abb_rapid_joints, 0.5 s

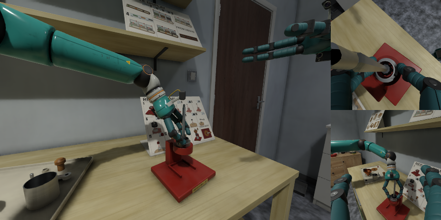R joints 48 45 9 91 121 -83 42, 489 -193 385, 11 99 -7, 99 -10 6, 126, tips 0 -75 146, 12 74 147, -12 74 147. L joints 96 40 -86 72 -57 54 -154, 554 -19 140, 1 -56 -83, -97 20 -15, 39, tips 0 29 145, 12 -25 145, -12 -30 147. Torso joints 480. Base. Camera 200 9 275, 99 9 -14, 9 -100 0
T_ROB_R: MoveAbsJ [48.1,45.1,9.0,90.5,121.3,-82.6,42.0], vmax, fine, tool0;
T_ROB_R: g_MoveTo 126.1;
T_ROB_R: Set_thumb [0.0,-74.9,145.6];
T_ROB_R: Set_index [11.5,73.6,146.7];
T_ROB_R: Set_middle [-11.5,73.6,146.7];
T_ROB_L: MoveAbsJ [96.2,40.2,-86.3,72.2,-56.9,53.7,-154.3], vmax, fine, tool0;
T_ROB_L: g_MoveTo 39.3;
T_ROB_L: Set_thumb [0.0,28.9,145.2];
T_ROB_L: Set_index [11.5,-25.0,145.4];
T_ROB_L: Set_middle [-11.5,-30.0,146.9];
Set_torso [480.0];
Set_base [0.0,0.0,0.0];

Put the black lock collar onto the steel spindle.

T_ROB_L: MoveAbsJ [97.2,42.8,-84.6,71.8,-55.6,57.3,-155.7], vmax, fine, tool0;
T_ROB_L: g_MoveTo 41.5;
T_ROB_L: Set_thumb [0.0,29.4,145.2];
T_ROB_L: Set_index [11.5,-28.3,146.4];
T_ROB_L: Set_middle [-11.5,-29.6,146.9];
